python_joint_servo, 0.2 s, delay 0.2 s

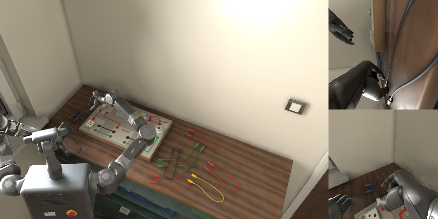R joints 103 40 -77 83 102 -53 39, 624 -77 981, -16 62 -77, 97 25 0, 18, tips 15 24 125, 15 70 125, 6 44 74, -10 41 66, -21 39 60. L joints 124 25 -127 126 26 -76 62, 541 103 853, 60 48 -64, -69 72 -10, 11, tips 14 -28 124, 15 -65 125, 7 -43 74, -10 -40 66, -22 -39 60. Torso joints 167. Base. Camera -694 -438 2364, 68 -5 -74, -6 -100 2
right.servo_j([1.794, 0.704, -1.350, 1.450, 1.775, -0.921, 0.686])
right.gripper.move(0.018)
right.move_thumb(0.015, 0.024, 0.125)
right.move_index(0.015, 0.070, 0.125)
right.move_middle(0.006, 0.044, 0.074)
right.move_ring(-0.010, 0.041, 0.066)
right.move_little(-0.021, 0.039, 0.060)
left.servo_j([2.165, 0.435, -2.216, 2.192, 0.446, -1.318, 1.078])
left.gripper.move(0.011)
left.move_thumb(0.014, -0.028, 0.124)
left.move_index(0.015, -0.065, 0.125)
left.move_middle(0.007, -0.043, 0.074)
left.move_ring(-0.010, -0.040, 0.066)
left.move_little(-0.022, -0.039, 0.060)
torso.move(0.167)
base.move(0.000, 0.000, 0.000)

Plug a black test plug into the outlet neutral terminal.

right.servo_j([1.794, 0.702, -1.350, 1.446, 1.776, -0.923, 0.684])
right.move_thumb(0.015, 0.023, 0.125)
right.move_middle(0.006, 0.044, 0.075)
left.servo_j([2.149, 0.433, -2.222, 2.185, 0.429, -1.320, 1.082])
left.gripper.move(0.012)
left.move_thumb(0.017, -0.027, 0.124)
left.move_index(0.015, -0.066, 0.125)
left.move_middle(0.006, -0.043, 0.074)
left.move_ring(-0.010, -0.040, 0.065)
left.move_little(-0.021, -0.039, 0.060)
